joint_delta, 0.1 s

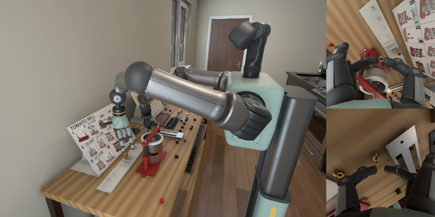R joints 98 15 -134 66 -70 20 -102, 601 -262 34, -13 -24 -96, -46 -84 28, 14, tips 0 -17 129, 23 101 131, 0 15 131, -23 101 131. L joints 114 19 -119 82 -72 24 -64, 608 136 198, 2 1 -100, 82 -58 1, 9, tips 0 15 129, 23 -78 145, 0 -11 131, -23 -83 143. Torso joints 811. Base. Camera 157 804 676, 30 -88 -36, -95 -33 1

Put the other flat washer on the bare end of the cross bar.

R500500500500500500500501t500500500i500502498m500500500r500502498 L533509498564508509640491t500494497i500500500m500508495r500502501 B500500500
